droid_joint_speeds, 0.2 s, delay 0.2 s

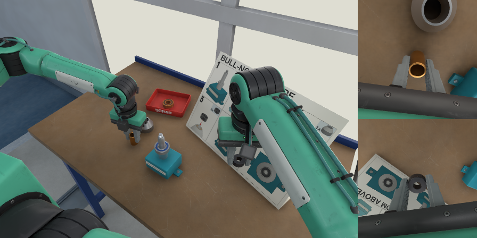R joints -25 95 42 124 102 -101 -160, 407 -444 1014, 0 -1 -100, -31 95 -1, 29. L joints 91 9 -98 98 -90 82 -91, 497 -77 851, 0 0 -100, 0 -100 0, 26. Torso joints 553. Base. Camera 47 -446 1480, 66 28 -70, 37 -93 -2

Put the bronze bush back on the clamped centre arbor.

[-0.02, -0.02, -0.02, 0.02, -0.03, 0.02, 0.00, 0.83, 0.18, 0.01, 0.14, 0.04, 0.20, 0.14, 0.01, 1.00, 0.017, 0.000, 0.000, 0.00]
